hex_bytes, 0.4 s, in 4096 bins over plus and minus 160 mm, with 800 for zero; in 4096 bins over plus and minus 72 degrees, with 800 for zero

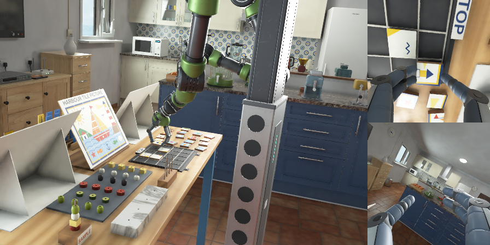R 50 107 1874, 0 -16 99, 82 -57 -9, 54, tips 0 -36 145, 12 35 147, -12 35 147. L -82 554 1660, -6 100 3, -96 -7 28, 45, tips 0 32 145, 12 -30 146, -12 -30 146. Base. Camera 588, 2 26 97, 100 -9 0

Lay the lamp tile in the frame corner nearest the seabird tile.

80080080080080080091680080080080080080080080080080080384F800800800A0F8008408108007BF80A8007C4806800800800
